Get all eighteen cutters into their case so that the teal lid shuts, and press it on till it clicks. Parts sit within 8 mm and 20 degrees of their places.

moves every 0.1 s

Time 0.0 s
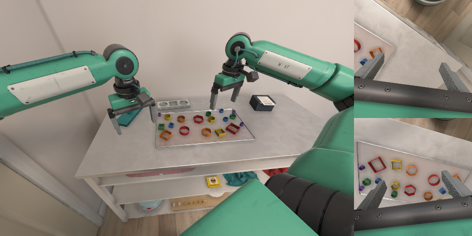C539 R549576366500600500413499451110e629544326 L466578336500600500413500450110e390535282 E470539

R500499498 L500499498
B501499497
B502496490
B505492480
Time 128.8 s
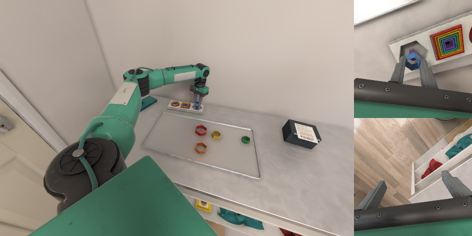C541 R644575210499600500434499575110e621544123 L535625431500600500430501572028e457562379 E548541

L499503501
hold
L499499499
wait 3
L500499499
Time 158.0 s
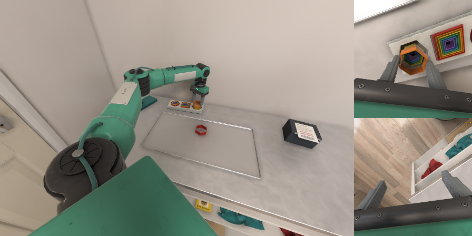C541 R644574210499600500434499575110e621543123 L535624431500600500430500571051e458562379 E548541

L498502499
L498503499
L499504499
L499504499
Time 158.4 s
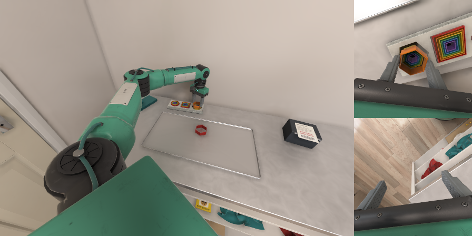C541 R644574210499600500434499575110e621543123 L535626431500600500430500571051e458563379 E548541

L499504499
L500504499
L500505499
L499505500
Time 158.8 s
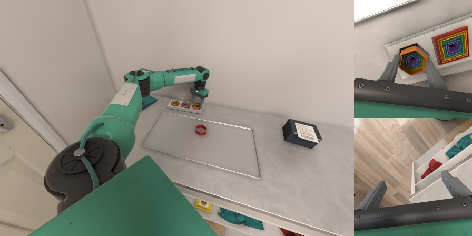C541 R644574210499600500434499575110e621543123 L535629431500600500430500571051e458564379 E548541

L499504500
L499504499
L499503499
L499502499
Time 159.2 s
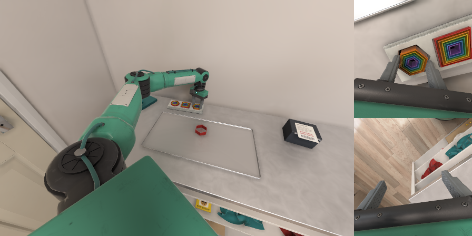C541 R644574210499600500434499575110e621543123 L535631431500600500430500571051e458565379 E548541

hold
hold
hold
L500499500500500500510
L500499500500500500505
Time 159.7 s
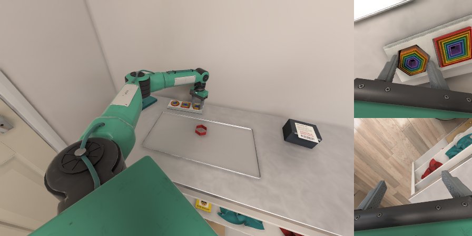C541 R644574210499600500434499575110e621543123 L535631431500600500430500571061e458565379 E548541

hold
L499499499
L499494499
L499486499e501492500
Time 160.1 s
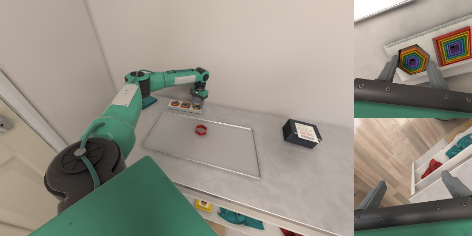C541 R644574210499600500434499575110e621543123 L535630431500600500430500571056e458565379 E548541

L499482493500498500500
L499483482500496500500
L499488469500493500516
L499492458500491500500
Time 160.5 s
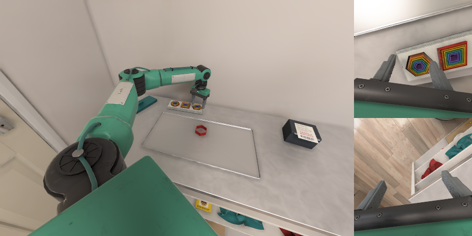C541 R644574210499600500434499575110e621544123 L535624421500600500424500565073e453562379 E548541

L499496452500490500500
L499498450500489500500
L499499450499489500500e487497499
L499500450499489500500
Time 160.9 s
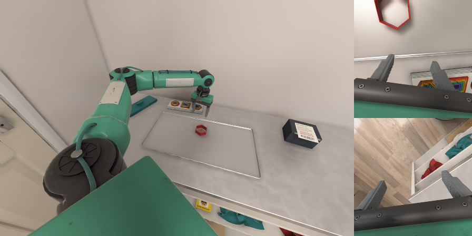C541 R644574210499600500434499575110e621543123 L535622400500600500415500552072e445560378 E548541

L499500452500489500500
L499501456500489500500
L499504462499490500500
L499506470499490500500
